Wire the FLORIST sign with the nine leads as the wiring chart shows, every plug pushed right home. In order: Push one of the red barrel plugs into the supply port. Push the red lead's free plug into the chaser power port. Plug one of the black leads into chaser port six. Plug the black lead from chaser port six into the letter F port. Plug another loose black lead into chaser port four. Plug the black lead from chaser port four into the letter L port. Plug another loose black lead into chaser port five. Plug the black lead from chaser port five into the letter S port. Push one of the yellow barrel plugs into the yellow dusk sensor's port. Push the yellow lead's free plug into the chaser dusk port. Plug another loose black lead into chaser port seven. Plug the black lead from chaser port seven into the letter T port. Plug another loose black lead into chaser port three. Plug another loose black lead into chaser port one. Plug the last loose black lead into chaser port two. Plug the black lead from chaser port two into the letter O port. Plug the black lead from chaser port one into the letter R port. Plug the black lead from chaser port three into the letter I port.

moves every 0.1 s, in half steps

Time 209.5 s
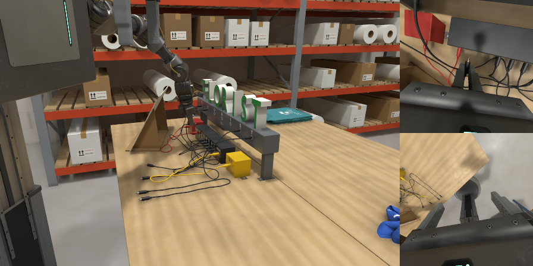C518 R474506378500600500480500402110e436404334 L486610604515594532531526409010e440496567

hold
L500506498
L502516498
L502532496
L504544496
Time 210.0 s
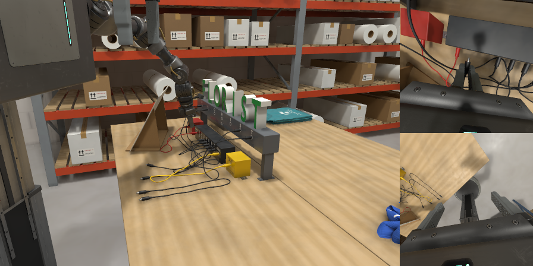C518 R474506378500600500480500402110e436404334 L487613604515594531531526408010e442498566

L506552497
L508554497
L508546497
L510536499
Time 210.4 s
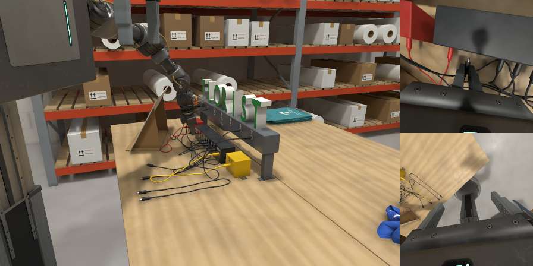C518 R475506378500600500480500402110e436404334 L488623603515594531531526408010e446507563

L512522503
L514514503
L516506505
L516502505
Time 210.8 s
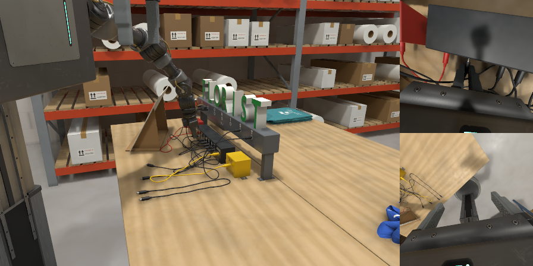C518 R474506378500600500480500402110e436404334 L491627604515594531531526408010e448512561

L518500505
L524502504
L526502504
L528502504
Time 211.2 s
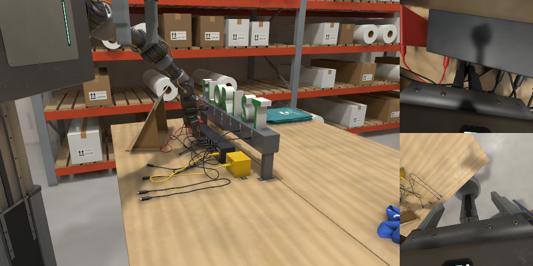C518 R474506378500600500481500402110e436404334 L492627605513594531531526409010e450514559

L528502506
L524502504
R504500500
hold
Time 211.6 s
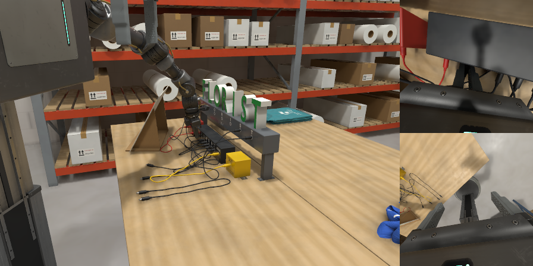C518 R474506378500600500481500402110e436404334 L493627605512594531531526409010e451515558

hold
hold
L514502499
L508502497500500494512
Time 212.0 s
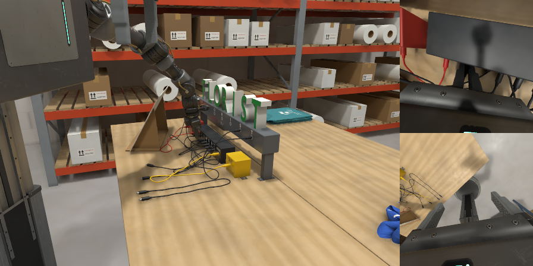C518 R474506378500600500480500402110e436404334 L493627605513594532531527409010e451515559

R506502502 L506502497
L506502497
L496500500
R498500500
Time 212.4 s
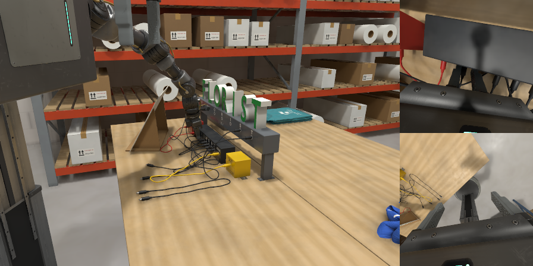C518 R475506378500600500480500402110e436404334 L494627604515594532531526409022e450514559

L494498501
hold
hold
R502500498 L504500498
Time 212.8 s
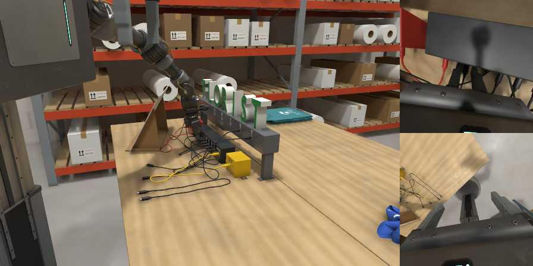C518 R474506379500600500480500402110e436404334 L493627605515594532531526409022e450514559

hold
L500494496
L496490496
L495478492
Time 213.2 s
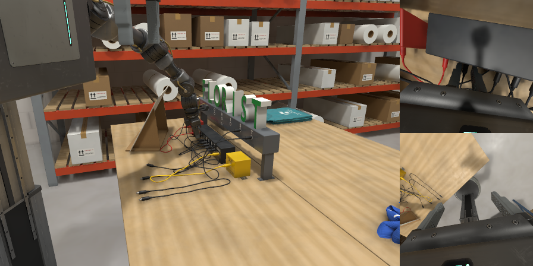C518 R475506378500600500480500402110e436404334 L493626604515594532531526409022e449513560

L491466483
L485454469500502502500
L478448446498504504500
L472452423495508508500
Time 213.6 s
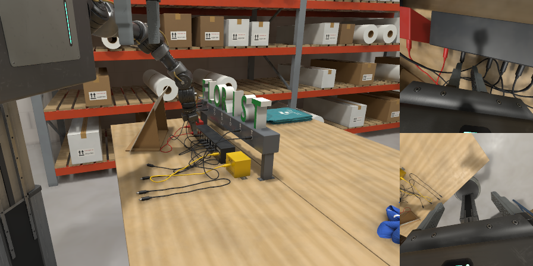C518 R475506378500600500480500402110e436404334 L490617597514594531529526408022e445503564

L466464403493512509500
L459480384493516513500
L458492374491520517500
L457500370489522517500
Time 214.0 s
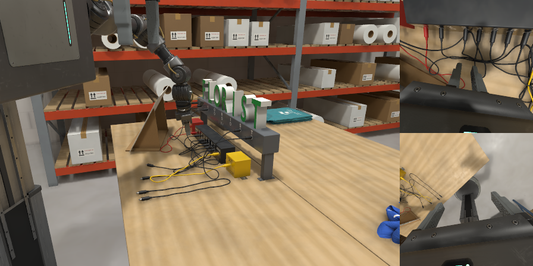C518 R474506378500600500480500402110e436404334 L483613577509596526518524405022e441496567

L455504368489522517500
L453502370488524519500
L453502370488530519500
L458502380488538519500
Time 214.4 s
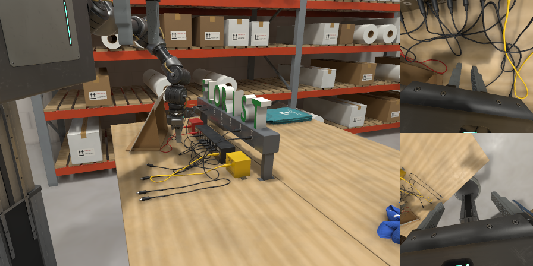C518 R474506378500600500480500402110e436404334 L473613549501599517496517402022e442498566

L461502388488550519500e527524488
L466500399486564519500
L467500409487574517500
L469500415487580517500
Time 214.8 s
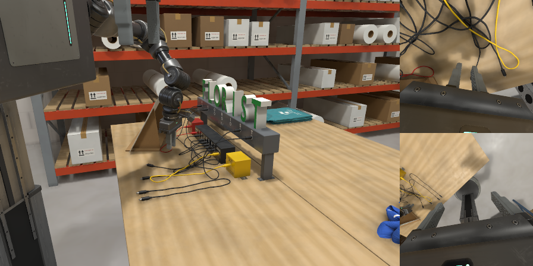C518 R475506378500600500480500402110e436404334 L466614529495599510452506413022e447503563

L469500415487584517500
L471500417487584515500
L471500415485584513500
L473500417483582511500
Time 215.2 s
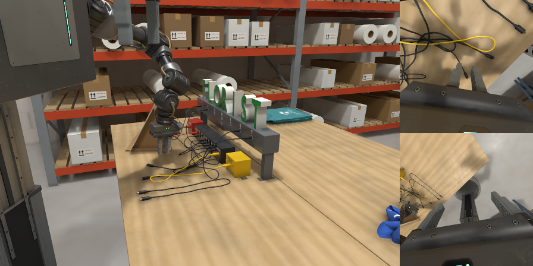C518 R474506378500600500480500402110e436404334 L461614515490599506415494447022e453510559

L473500419481584510500e539534469
L470502421481586510500
L474504426481584508500
L474506432481584506500
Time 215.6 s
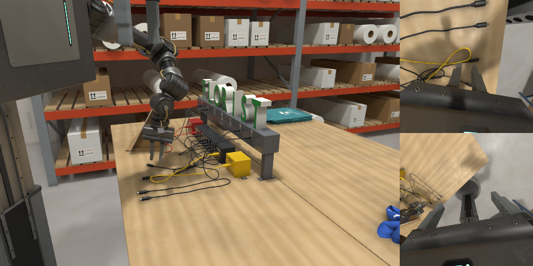C518 R474506378500600500480500402110e436404334 L456614497484599500402484511022e461517553

L477510436480584504500
L477512438478586504500
L479512440478586504500
L479512442478584502500
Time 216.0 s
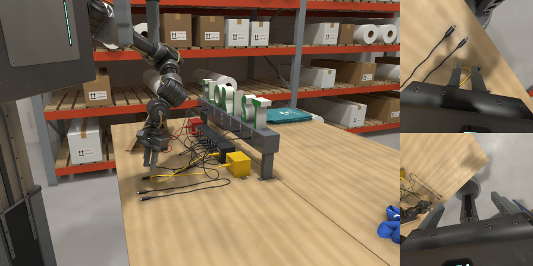C518 R474506378500600500480500402110e436404334 L451616485480598496426488566022e466525546

L481514442478580500500e525532460
L482518448480570500500
L486522457484556501500
L488524471488538501500
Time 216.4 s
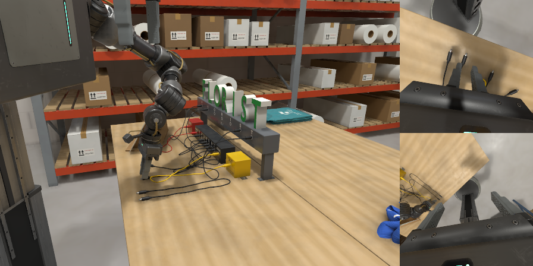C518 R475506378500600500480500402110e436404334 L448620476477597493462497592022e470531538

L493522483492522499500
L499516494496510500500
hold
hold
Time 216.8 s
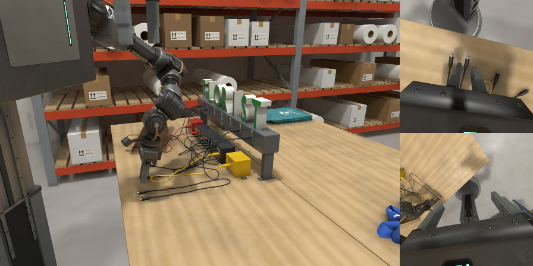C518 R474506378500600500480500402110e436404334 L447623475477597492469500595022e470534537

hold
L498506500
L498514502500502500500
L498524504
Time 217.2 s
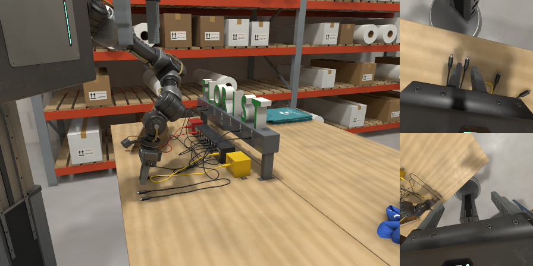C518 R474506378500600500480500402110e436404334 L447625475476597493469500595022e469534537

L500530504500502498500
L500536502
L500538502
L500534502
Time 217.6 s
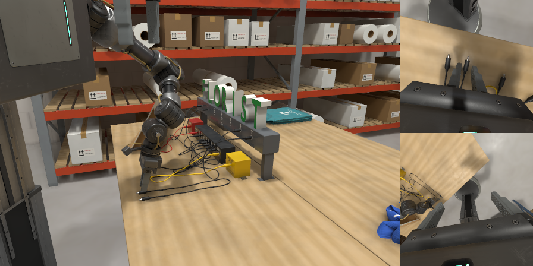C518 R474506378500600500480500402110e436404334 L447631475477597493470500595022e467537536

L500526502
L500518500
L500512500
hold
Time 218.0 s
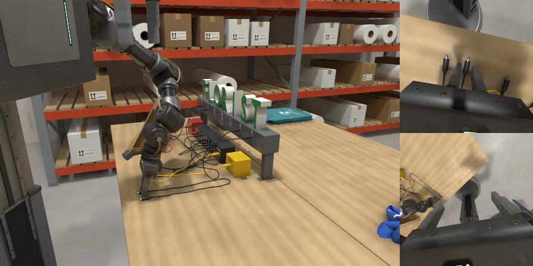C518 R474506378500600500480500402110e436404334 L447636475477597493470500595022e466539535

hold
hold
L500500500500502500477
hold
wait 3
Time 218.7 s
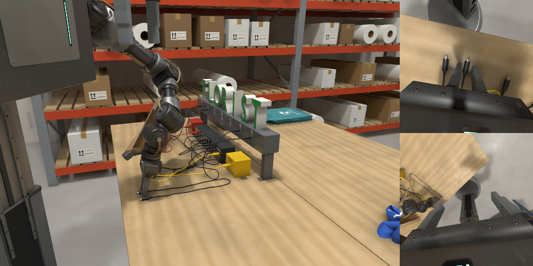C518 R475506378500600500480500402110e436404334 L447636475477597493471500596022e466539535

hold
hold
hold
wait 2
L500492500
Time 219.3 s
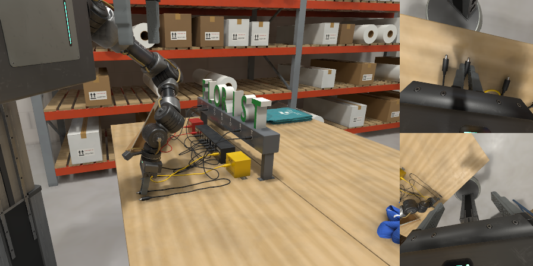C518 R474506378500600500480500402110e436404334 L447636475477597493471500596010e466539535

L500484500
L500468500
L500452500500498500500
L503438506502488500500
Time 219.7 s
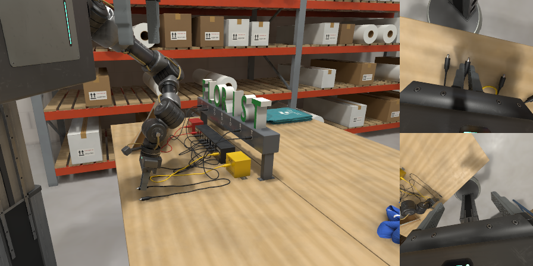C518 R475506378500600500480500402110e436404334 L447630475477597493470500595010e467537537

L509434513506478500500
L516440523510462503500
L523450534514446503500
L528462544518430501500
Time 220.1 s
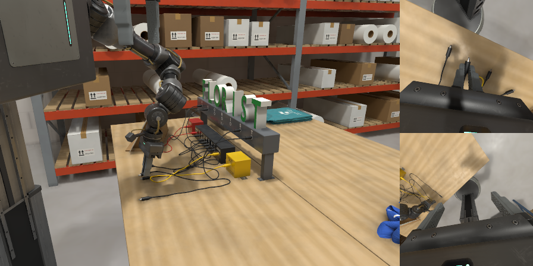C518 R474506378500600500480500402110e436404334 L450618480478597493448495585010e468529542

L530470549518422501500e489450537
L532474551518416501500
L534476553518414501500
L534478553518412501500
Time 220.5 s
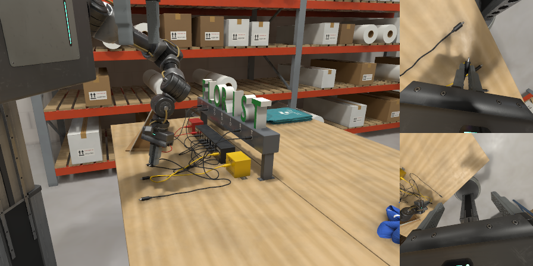C518 R475506378500600500480500402110e436404334 L456612490481598494411486543010e465519549

L534482555518414501500
L533486559518414501500
L533490563518414501500
L533494565516412501500
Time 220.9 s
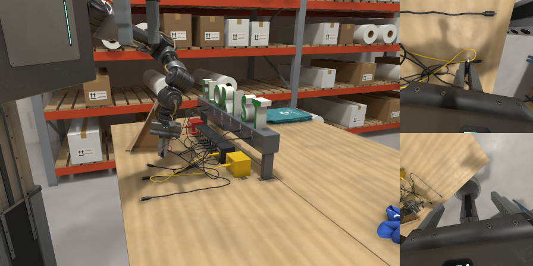C518 R474506378500600500480500402110e436404334 L463609501484599495403483484010e459512556

L533496563516412501500
L533496565516412501500
L533496565516412501500
L533496565516414499500
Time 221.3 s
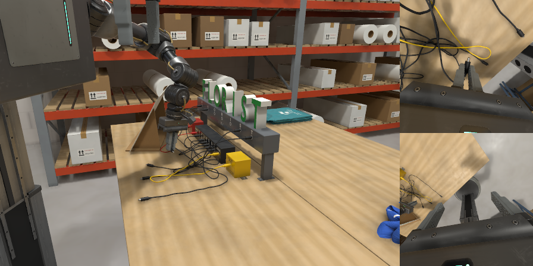C518 R474506378500600500480500402110e436404334 L469609513485599496425486436010e454506560

L533496565514414499500
L532494569514416499500
L532494571512420497500
L529496581511430493500
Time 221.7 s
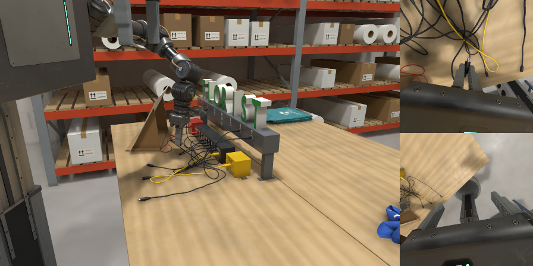C518 R475506378500600500480500402110e436404334 L476608528488599498480495402010e450502563

L528500595511442489500
L527500611509456485500
L524500624508468481500
L523500632506476476500
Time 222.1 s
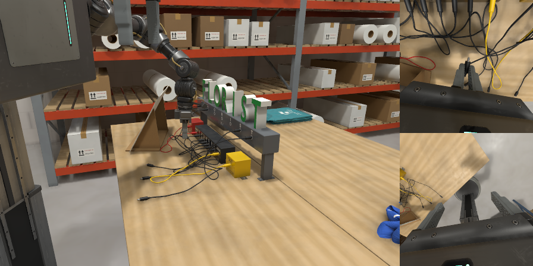C518 R475506378500600500480500402110e436404334 L481608545495600501511501401010e443496566

L523500638506480474500
L525500639506482472500
L523502636506484474500
L518504626504486478500
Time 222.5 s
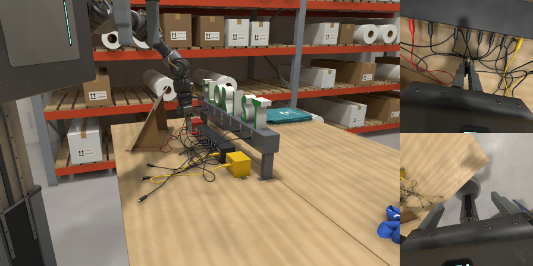C518 R474506378500600500480500402110e436404334 L486608576514599505526501404010e438491568

L513508615503488482500
R500500500 L506510593503494486500
L504512573501496492500
L500512546500498496500
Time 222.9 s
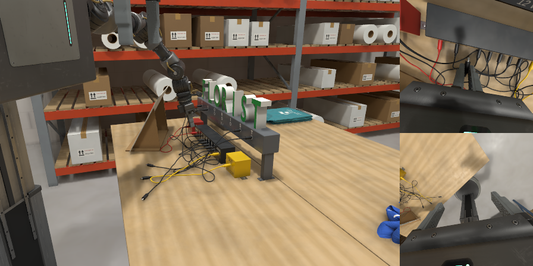C518 R474506378500600500480500402110e436404334 L488610595522597507532500405010e438493568

L498508528
L497504512
hold
hold
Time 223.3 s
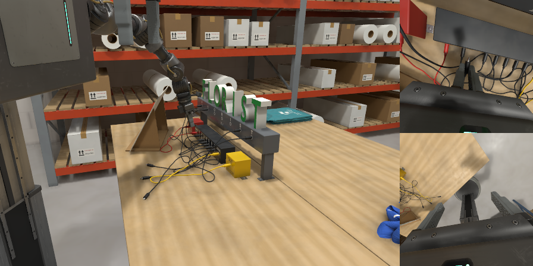C518 R475506378500600500480500402110e436404334 L487611599523597508533500405010e439495567

L500500498
hold
hold
L502506496
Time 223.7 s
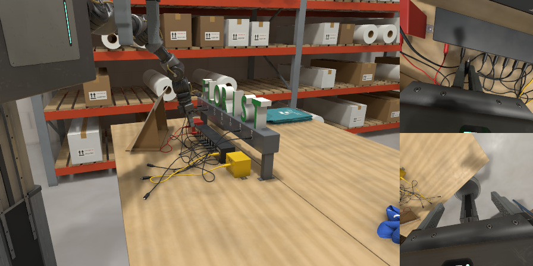C518 R474506378500600500480500402110e436404334 L488611599523597508533500405010e439495567

L505516492
L507530489
L509540485
L513548483
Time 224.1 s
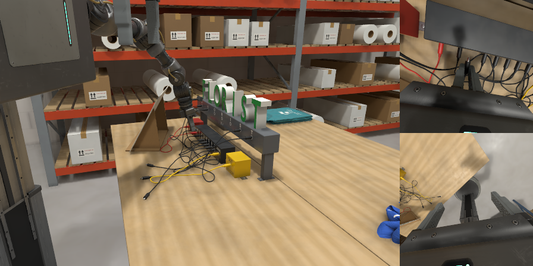C518 R474506378500600500480500402110e436404334 L489617597523597507533500405010e441500566

L515550483
L515546489502502502500
L513536493
L514524499500500500500
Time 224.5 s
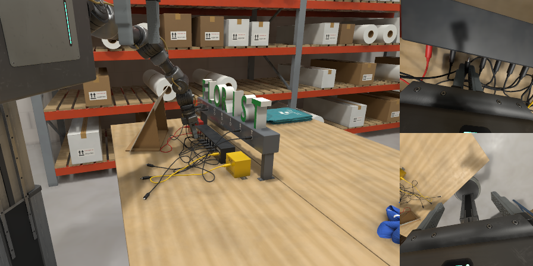C518 R475506378500600500480500402110e436404334 L492626595522597508532500405010e445509563

L514514501
L516506505
L516502505
L518500505
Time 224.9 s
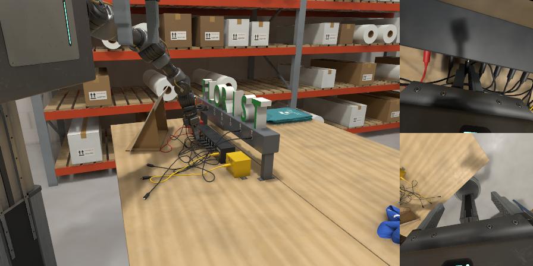C518 R474506378500600500480500402110e436404334 L494627596522597508532500405010e447512561

L524502506
L528502504
L530502506
L530502506
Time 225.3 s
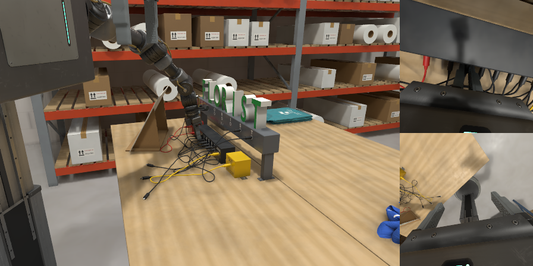C518 R474506378500600500481500402110e436404334 L496627596520598507532500405010e449514560

L524502504
hold
R506502500
hold
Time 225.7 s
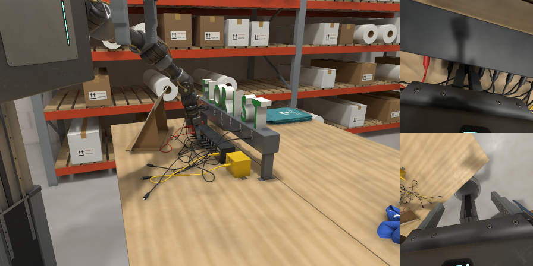C518 R473506378500600500481500402110e436404334 L496627596520598507532500405010e450515559

hold
hold
L516504501
L508504499500502494512
hold
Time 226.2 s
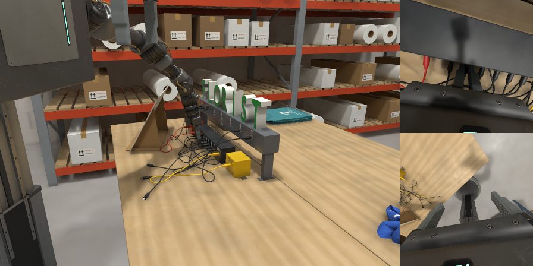C518 R474506378500600500480500402110e436404334 L496627596521598507532500405010e449514560

R504500502 L508504497500500496500
R502500502 L502502498
hold
R498498500 L494496501
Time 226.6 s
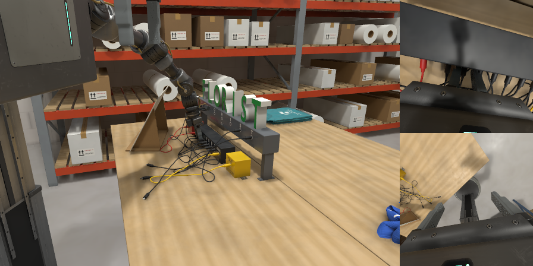C518 R475506378500600500480500402110e436404334 L497627596522597508532500405022e449514560

hold
L498500502
L502502500
hold
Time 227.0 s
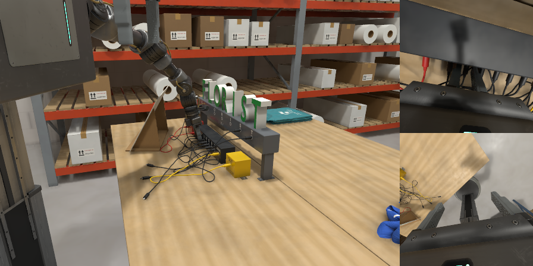C518 R475506378500600500480500402110e436404334 L496627596523597508532500405022e448514560

hold
hold
hold
L498498498
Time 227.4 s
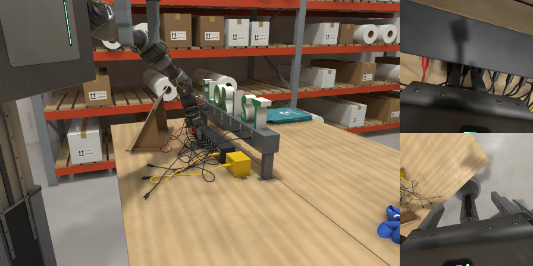C518 R475506378500600500480500402110e436404334 L496627596523597508532500405022e448514560

hold
hold
L500498500
hold
